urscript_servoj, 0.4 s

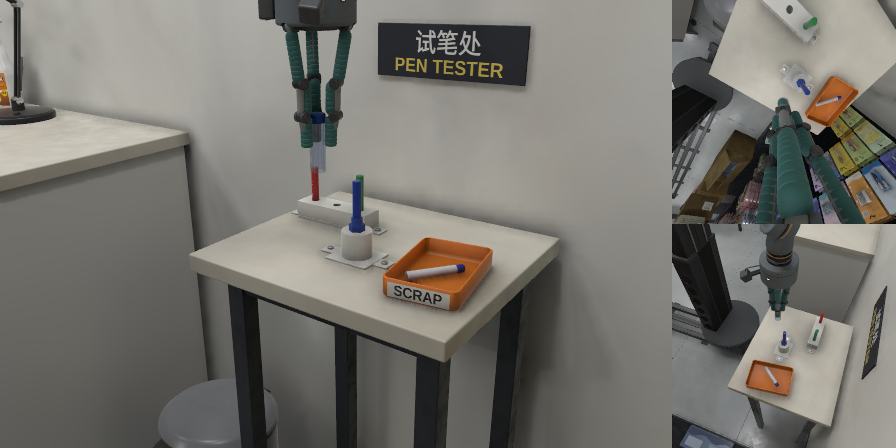R joints 59 -28 48 79 -17 63 -127, 520 -361 180, -1 1 -100, 98 -20 -1, 20. Torso joints 882. Camera -110 -878 362, 74 57 -35, 61 -79 -2
servoj([1.0269, -0.4834, 0.8370, 1.3720, -0.2935, 1.1048, -2.2141])
rq_move(215)
set_torso([0.882])

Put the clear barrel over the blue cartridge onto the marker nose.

servoj([0.9507, -0.3712, 0.9803, 1.0671, -0.3645, 1.3052, -2.6072])
rq_move(231)
